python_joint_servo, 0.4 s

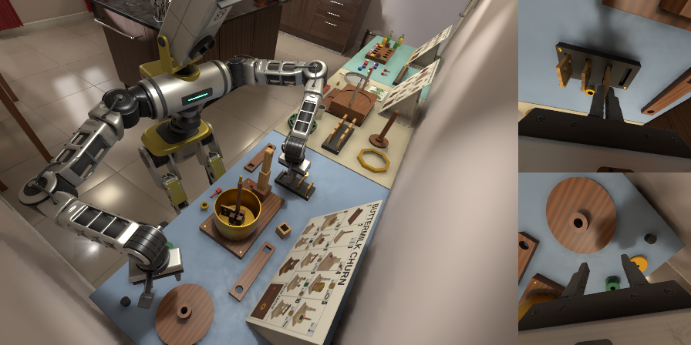R joints 69 60 -64 89 -100 97 51, 473 -365 882, 0 0 -100, -43 -90 0, 58. L joints 106 32 -123 101 -86 86 -13, 424 220 856, -8 37 -93, -98 -22 -1, 5. Torso joints 356. Base. Camera 749 -394 1581, -42 52 -74, 68 72 12
right.servo_j([1.201, 1.050, -1.118, 1.548, -1.754, 1.692, 0.888])
right.gripper.move(0.058)
left.servo_j([1.853, 0.559, -2.147, 1.767, -1.498, 1.496, -0.223])
left.gripper.move(0.005)
torso.move(0.356)
base.move(0.000, 0.000, 0.000)

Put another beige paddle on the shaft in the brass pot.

left.servo_j([1.982, 0.511, -2.032, 1.729, -1.346, 1.659, -0.250])
left.gripper.move(0.000)
